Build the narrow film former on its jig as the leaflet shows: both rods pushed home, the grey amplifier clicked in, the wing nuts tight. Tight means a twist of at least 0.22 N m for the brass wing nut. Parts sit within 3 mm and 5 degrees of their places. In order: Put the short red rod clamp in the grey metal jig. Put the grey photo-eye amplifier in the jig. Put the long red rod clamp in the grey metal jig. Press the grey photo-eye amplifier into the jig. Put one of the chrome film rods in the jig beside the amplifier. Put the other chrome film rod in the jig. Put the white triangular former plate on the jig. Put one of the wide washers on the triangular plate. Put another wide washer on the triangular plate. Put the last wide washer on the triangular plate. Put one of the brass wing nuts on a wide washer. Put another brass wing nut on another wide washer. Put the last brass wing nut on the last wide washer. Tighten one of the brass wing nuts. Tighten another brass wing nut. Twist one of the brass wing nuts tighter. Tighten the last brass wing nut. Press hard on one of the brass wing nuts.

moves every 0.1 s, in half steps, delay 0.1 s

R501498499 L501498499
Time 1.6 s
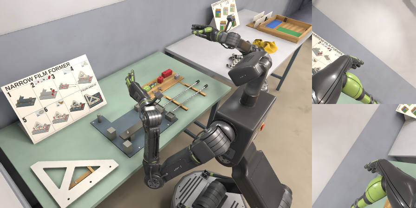C542 R558634558402506516517514598096t515488623i521606624m504606625r487607622l472604602e652670561 L490657471525504597591532475096t515512623i521394624m504394625r487393622l472396602e506735394

B501495504
B503485512
B504475520
B504475520
B502485511
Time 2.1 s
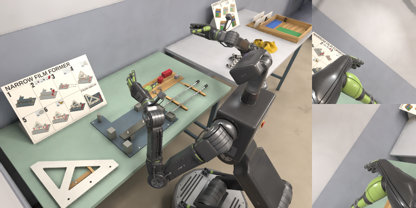C542 R557634563401506512512514598096t515488623i521606624m504606625r487607622l472604602e651670570 L493657473520505598592532479096t515512623i521394624m504394625r487393622l472396602e513735397

hold
hold
hold
hold
hold
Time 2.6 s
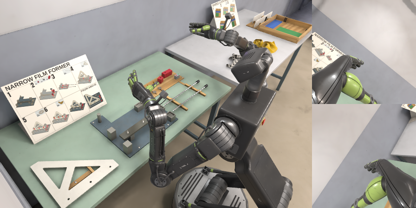C542 R557634563401506511512514598096t515488623i521606624m504606625r487607622l472604602e650670571 L493657472520504598593532480096t515512623i521394624m504394625r487393622l472396602e513735397

hold
hold
hold
hold
hold
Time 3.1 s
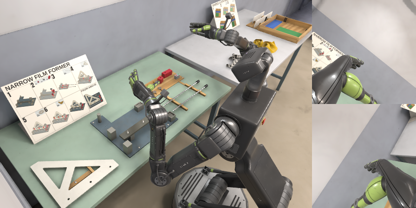C542 R557634564401506511512514598096t515488623i521606624m504606625r487607622l472604602e650670571 L493657473520504598592532480096t515512623i521394624m504394625r487393622l472396602e513735397

R501488499e500490500 L501488499e500490500
R501472499e500474500 L501472499e500474500
R501458499e500460500 L501458499e500460500
R501454499e500456500 L501454499e500456500
R501456499e500458500 L501458499e501458499
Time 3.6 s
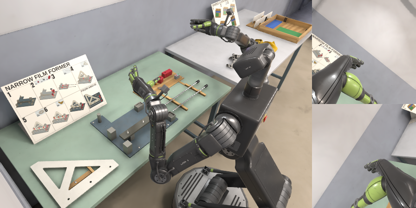C542 R557626564401506511512514598096t515488623i521606624m504606625r487607622l472604602e650663571 L493649473520504598592532480096t515512623i521394624m504394625r487393622l472396602e513728397

R501468499e503468500 L501470499e504470498
L501486499
hold
hold
hold
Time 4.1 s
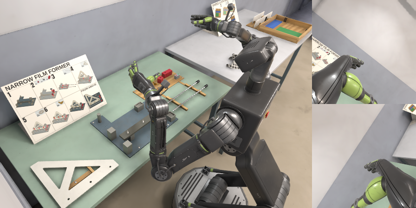C542 R557623564401506511512514598096t515488623i521606624m504606625r487607622l472604602e650659571 L493645473520504598592532480096t515512623i521394624m504394625r487393622l472396602e513724397

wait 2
Rr500498500
Ri501500500m501500500r500475500l501490505
Ri502500500m502500500r501445484l504460505
Ri502500500r502441459l507438483
Rr502463446l506449456
Rr501488463l503477457
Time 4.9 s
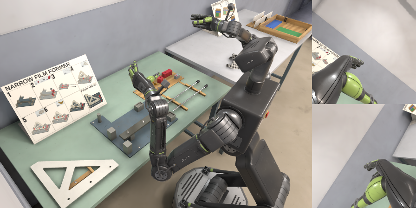C542 R557623564401506511512514598096t515488623i523606624m506606625r489541582l478541586e650659571 L493645473520504598592532480096t515512623i521394624m504394625r487393622l472396602e513724397

Rr501499485l500498474
Rr500501497l500500494
Rr500500498l501500498
R498498496500498500500l501500498
R493502490496494499500l501500498
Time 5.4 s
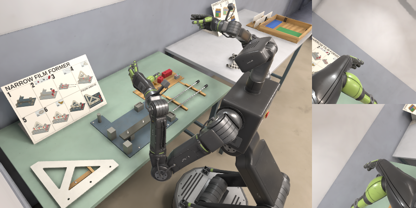C542 R557622564401506511512514598096t515488623i523606624m506606625r490540567l479538562e650659571 L493645473520505598592532480096t515512623i521394624m504394625r487393622l472396602e513724397

R483508483492488500500l500500499
R475512477486482500500
R467516468480476500500l500501499e496502502
R462518459475472501500
R461520449469466501500
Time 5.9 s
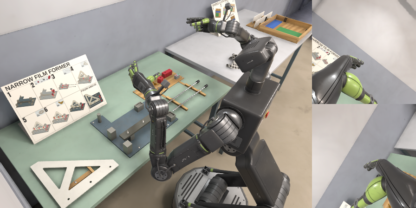C542 R550626557400507495497526596096t515488623i523606624m506606625r490540566l479539560e648660571 L493645473520505598592532480096t515512623i521394624m504394625r487393622l472396602e513724397

R456520439462462502500e480510503
R456518430455458504500e482508502
R461512425449456504500e484508502
R468502420441454504500e482510502
R471488417431452506500e479518505
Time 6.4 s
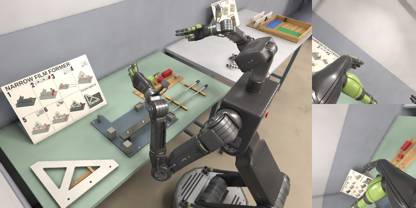C542 R538630536411490455460565565096t515488623i523606624m506606625r490540566l479539559e643662572 L493645473520505598592532480096t515512623i521394624m504394625r487393622l472396602e513724397

R478474421421454508500e473518502
R483460431412456508500e472518501
R487444447405458509500e472522501
R489432471397460510500e470526499
R489424500391464510500e472526501
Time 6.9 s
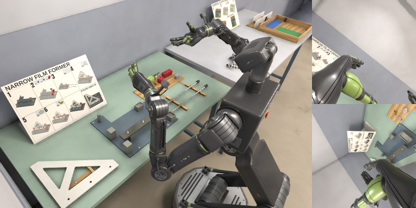C542 R534619521432447449443582490096t515488623i523606624m506606625r490540566l479539559e635667572 L493645473520504598593532480096t515512623i521394624m504394625r487393622l472396602e513724397

R484426532388472507500e469528498
R476434563384478506500e469534498
R470452590381482503500e470532496
R462476616381488500500
R455506634382496496500
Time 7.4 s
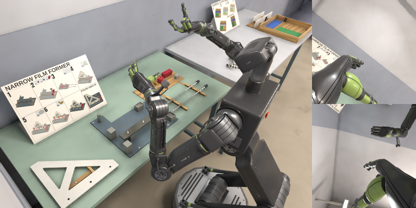C542 R527602538441420513451522416096t515488623i523606624m506606625r490540566l479539559e627675572 L493645473520504598592532480096t515512623i521394624m504394625r487393622l472396602e513724397

R451540641384500492500
R448574639385506487500
R450608631388510484500e476534491
R455636617392514480500e473540488
R463654597398516477500
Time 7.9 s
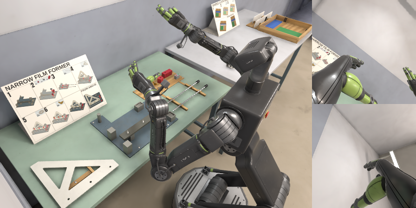C542 R514622577438478575446443439096t515488623i523606624m506606625r490540566l479539559e621684569 L493645473520504598592532480096t515512623i521394624m504394625r487393622l472396602e513724397

R472666573405518473500
R483674550410518470500
R495672528417518468500
R504662507426518468500
R513648493434518468500
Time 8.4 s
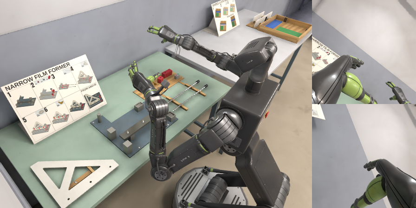C542 R509671592456557570424435505096t515488623i523606624m506606625r490540566l479539559e616693566 L493645473520504598592532480096t515512623i521394624m504394625r487393622l472396602e513724397

R518630481443516467500
R522614474450512469500e488512492
R523594470457510473500e493510493
R523576473466510478500e493510493
R519558474473508482500
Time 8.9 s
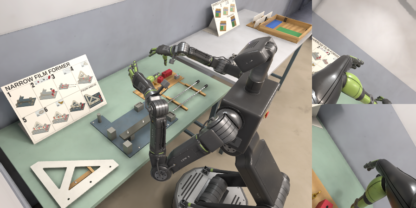C542 R515704585484591537414468540096t515488623i523606624m506606625r490540566l479539559e614697564 L493645473520504598592532480096t515512623i521394624m504394625r487393622l472396602e514724397

R518542478481504485500
R512524484487502490500
R507510493494502494500
hold
R503498500500500500500
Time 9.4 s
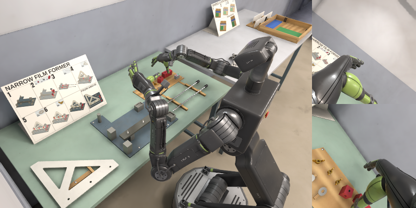C542 R518713580494597525413483546096t515488623i523606624m506606625r490540566l479539559e613698563 L493645473520504598592532480096t515512623i521394624m504394625r487393622l472396602e514724397

hold
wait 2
R501496499
R503494500
hold
hold
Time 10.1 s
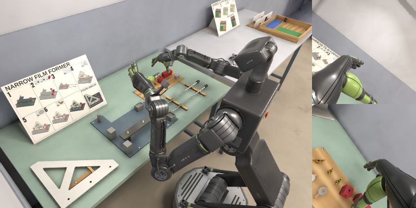C542 R518712580494597525413483546096t515488623i523606624m506606625r490540566l479539559e613698563 L493645473520504598592532480096t515512623i521394624m504394625r487393622l472396602e514724397

hold
R501502499t500510501i500486501m500489500 L495508487490498504500t500490501i500510501m500511500r500511500l500508504
R501506499t500512501i500485501m500488500 L488518475482496508500t500489501i500512501m500512500r500512500l500509505
R503508497t500514501i501487500m500488500 L481528462475496512500t500486501i500513500m500512500r500512500
R503508497t500512500i501489500m500488500 L479534455469496515500t500488500i500511500m500512500r500512500l501507503
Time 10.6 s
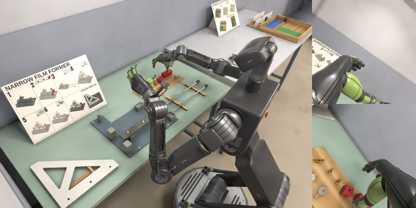C542 R518714580494597525413483546078t515500624i523590625m506595625r490540566l479539559e614699563 L491650468517517597591534478079t515500624i521407625m504406625r488405622l472404607e513722389

R501508499t500512500i500488500m500488500 L476536452465494516500t500488500i500512500m500512500r500512500l501509503
R503508500t500512500i500490500m500488500 L476536455465494516500t500488500i500512500m500512500r500512500l500510502
R503508500t500504500i500495500m500495500 L475538457465494516500t500489500i500512500m500512500r500512500l500513501
R503508500t500503500i500498500m500495500 L475538457465494516500t500490500i500512500m500512500r500512500l500511500
R501508501t500503500i500499500 L476538455465494516500t500491500i500512500m500512500r500512500l500510500
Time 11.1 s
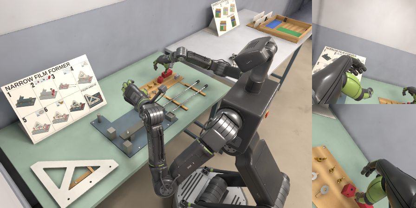C542 R518717580494597525413483546051t515513624i524578625m506580625r490540566l479539559e614700562 L482663455506552585587540470039t515481625i521428625m504427625r488426622l473423610e515715373

R503508500 L478538457465494516500t500491500i500511500m500512500r500512500l500510500
R503510500t500506499i500496499m500497499 L478538457465494516500t500490500i500505500m500505500r500505500l500510500
R503510500t500500499i500499500m501499500 L478538460465494516500t500501500r500504500l500506500
R503510500t499500500 L476540458465494516500t501491498i500506499m500504499l500504500
R503510500t500499500 L476540458465492516500t500496500i500501500m500502500
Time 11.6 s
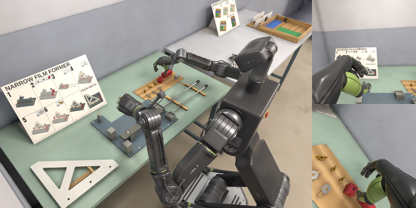C542 R518719580494597525413483546045t515516624i524576625m507577625r490540566l479539559e615702562 L476674443494574567583541462023t515474624i521436625m504435625r488435622l472433610e519711363

R503510500t500500501i500501500 L476540458465492516500t501489498i500505499m500502499
R503510500 L478540460465494516500t499500500i500498500m500499500
R501508501 L478540460465494516500
R501506501 L478540460465494516500t499504501m500500501
R501506499 L478540460466494515500
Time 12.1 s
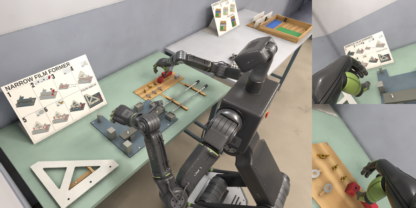C542 R518722580494597525413483546046t515516625i524577625m507577625r490540566l479539559e615703562 L468686431479589540579540454017t515469624i521437625m504436625r488436622l472434610e523710357

R501506499 L478542460465494516500
R503506500 L478542460465494516500
R503506500 L479540461466494515500
R503506500 L484532468472494512500
R503504500 L488522478480496509500
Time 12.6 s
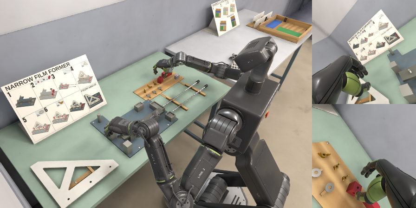C542 R518724580494597525413483546046t515516625i524577625m507577625r490540566l479539559e616704561 L461697419465593511577535446018t515470624i521437625m504437626r488436622l472434610e528710353

L496510490489498506500
hold
hold
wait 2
L504496498
L506494500
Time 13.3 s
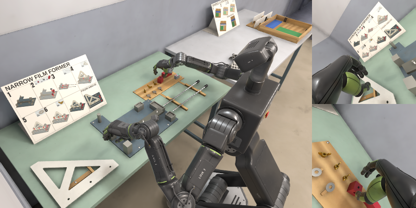C542 R518725580494597525413483546046t515516625i524577625m507577625r490540566l479539559e616704561 L460699418463593506577534445018t515470624i521437625m504437626r488436622l472434610e529710353

hold
hold
hold
R507516507
R509532514
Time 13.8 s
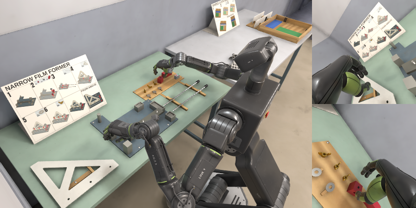C542 R518726580494597525413482546046t515516625i524577625m507577625r490540566l479539559e616705561 L461698418463593506577534445018t515470624i521437625m504437626r488436622l472434610e528710353

R510542518499502499500
R509540517
R506534511
R502524507
R500512503
